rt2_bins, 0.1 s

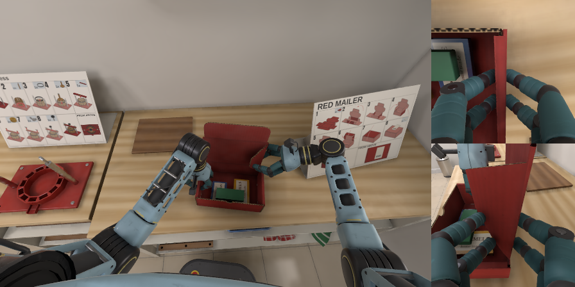R 473 -105 122, 1 91 -42, 100 -2 0, 32, tips 19 -29 132, 19 19 131, -19 18 132, -19 -18 131. L 408 95 48, 0 0 -100, 2 100 0, 2, tips 19 7 131, 19 -11 131, -19 -11 131, -19 8 130. Base. Head 6 54. Camera 126 7 688, 58 6 -81, 10 -99 0

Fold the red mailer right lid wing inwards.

0 128 128 127 128 128 128 197 128 128 128 128 127 128 128 127 128 128 130 128 128 128 128 128 128 128 255 128 128 128 128 128 128 128 128 128 128 128 128 128 128 128 128 128
